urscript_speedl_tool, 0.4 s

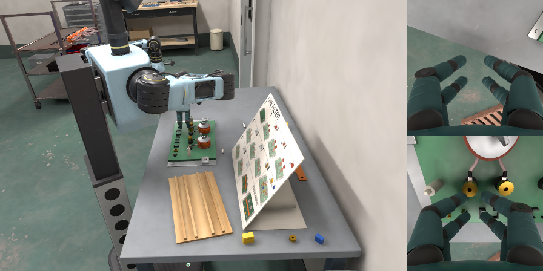R -128 666 1189, 1 100 1, 0 1 -100, 16, tips 18 -16 131, 19 16 131, -19 16 131, -19 -15 131. L -262 565 1432, 0 100 0, 33 0 -94, 25, tips 19 20 131, 19 -20 131, -19 -20 131, -19 20 131. Base. Camera 713, -3 53 85, 100 6 0

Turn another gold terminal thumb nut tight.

speedl(in_tool([-0.043, -0.049, -0.001, 0.00, 0.00, 0.00]), a=5) # right
rq_move(222) # right
set_thumb([0.000, 0.000, 0.000]) # right
set_index([0.000, 0.000, 0.000]) # right
set_middle([0.000, 0.000, 0.000]) # right
set_ring([0.000, 0.000, 0.000]) # right
speedl(in_tool([0.004, 0.003, -0.001, 0.00, 0.00, 0.00]), a=5) # left
rq_move(199) # left
set_thumb([0.000, 0.000, 0.000]) # left
set_index([0.000, 0.000, 0.000]) # left
set_middle([0.000, 0.000, 0.000]) # left
set_ring([0.000, 0.000, 0.000]) # left
set_base([0.000, 0.001, 0.000])
